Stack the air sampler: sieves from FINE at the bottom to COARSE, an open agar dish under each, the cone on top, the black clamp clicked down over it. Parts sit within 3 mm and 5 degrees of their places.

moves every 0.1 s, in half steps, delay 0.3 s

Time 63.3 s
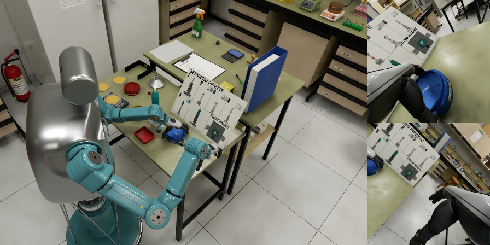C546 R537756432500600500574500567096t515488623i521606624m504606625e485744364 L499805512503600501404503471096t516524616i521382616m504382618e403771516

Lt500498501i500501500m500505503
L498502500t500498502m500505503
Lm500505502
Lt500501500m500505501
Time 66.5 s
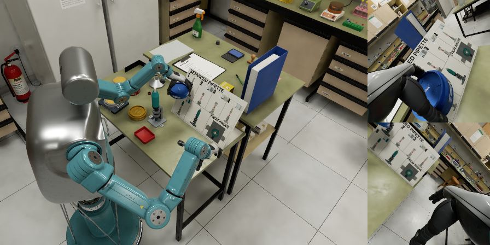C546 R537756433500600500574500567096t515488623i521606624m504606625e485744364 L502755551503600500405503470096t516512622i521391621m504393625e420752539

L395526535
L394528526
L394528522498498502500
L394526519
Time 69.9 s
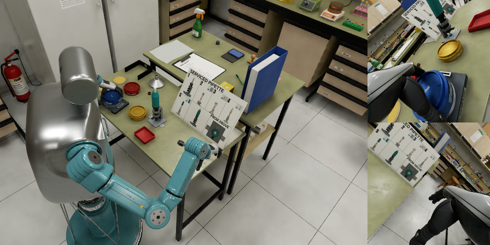C546 R537756433500600500574500567096t515488623i521606624m504606625e485744364 L398793575502600500406502465096t515512622i521391621m505393626e347764506

L500506500
hold
hold
Lt499488502i499508502m501510501
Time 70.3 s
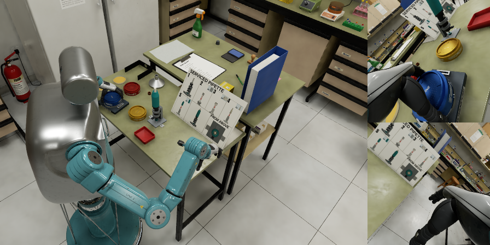C546 R537756433500600500574500567096t515488623i521606624m504606625e485744364 L398795575502600500406502466096t516513622i521392621m504393626e347764506

Lt500496501i500503501m500503501
Lt500501500i500499500m500499500
Lt500502499i500499499m500499499
Lt500502499i500499499m500499499
Lt500502498i500498498m500498498
Lt499505497i500493496m500493495
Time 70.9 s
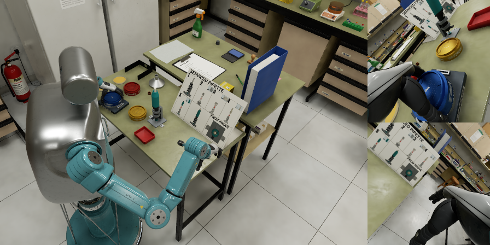C546 R537756432500600500574500567096t515488623i521606624m504606625e485744364 L398796575502600500406502466096t516513622i521390621m504392626e347764506

Lt498507497i500492496m500491494
Lt498506497
L500498500t499504498i500499500
L500490500i500501501
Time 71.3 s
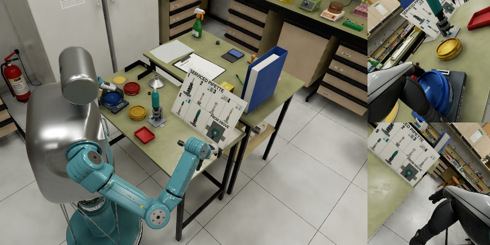C546 R537756432500600500574500567096t515488623i521606624m504606625e485744364 L398796575502600500406502466096t516517619i521387618m504389623e347764506

L498480502t501501499
L491462511
L484448527t501501500e493488538
L470450550t500501500e494482554
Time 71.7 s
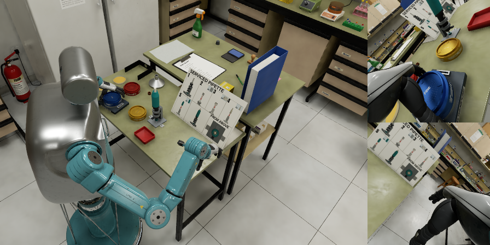C546 R537756432500600500574500567096t515488623i521606624m504606625e485744364 L398795575502600500406502466096t514523617i521382616m504382619e347764506

L459458571t500499501i500501501m500504502
L452470583t500492505i500507505m500509506
L448480586500498502500t500491506m500503502
L448496586t500494502i500503501m500501500
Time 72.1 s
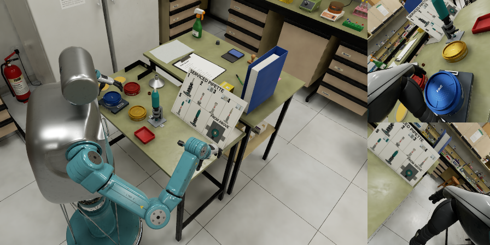C546 R537756432500600500574500567096t515488623i521606624m504606625e485744364 L395785581502600500406502466096t515524616i521383617m504382618e345761513

L448510584t500503497i500502501m500503501
L452524579502498502500t500499500i500504503m500505503
L457534569i500503503
L468540550t500499501i500504502m500503502
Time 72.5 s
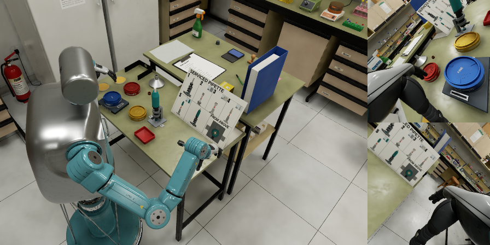C546 R537756432500600500574500567096t515488623i521606624m504606625e485744364 L384781599501600500406501465096t515516621i521389621m504387622e343754528

L482542529t500497502
L491536513t500493502i500506502m500503501
L498526506t500498501i501498499m500501500
L500518502t500499501
